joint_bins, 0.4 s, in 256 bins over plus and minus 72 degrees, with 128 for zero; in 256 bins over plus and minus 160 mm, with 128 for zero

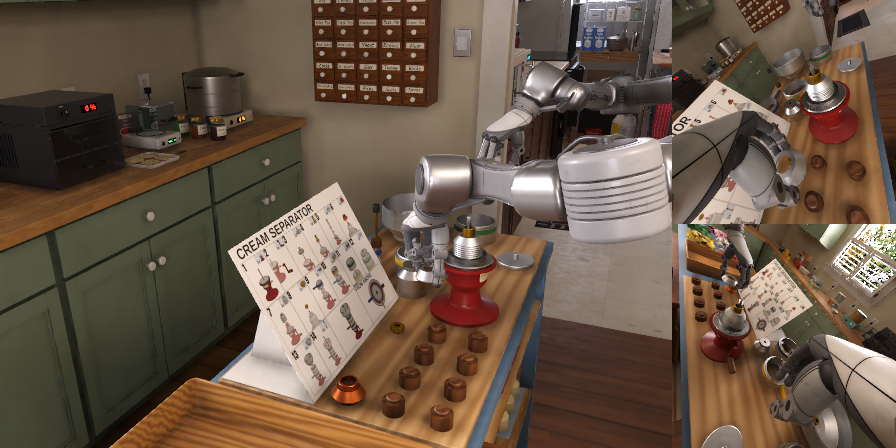R joints 45 67 -45 140 58 -69 40, 522 -189 267, 0 0 -100, 76 65 0, 30, tips 15 28 134, 26 74 135, 7 74 136, -11 43 71. L joints 53 78 -66 124 77 -44 11, 559 250 187, -9 1 -100, -64 76 7, 52, tips 13 -16 134, 26 -85 136, 7 -84 135, -11 -46 61. Torso joints 810. Base. Camera 267 1254 679, 41 -84 -35, -90 -43 -2

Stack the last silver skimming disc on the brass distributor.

129 128 128 128 129 128 128 74 128 128 128 128 128 128 128 128 128 128 128 128 143 115 129 133 125 111 150 91 128 128 128 128 128 128 128 129 128 128 128 128 125 128 128 128
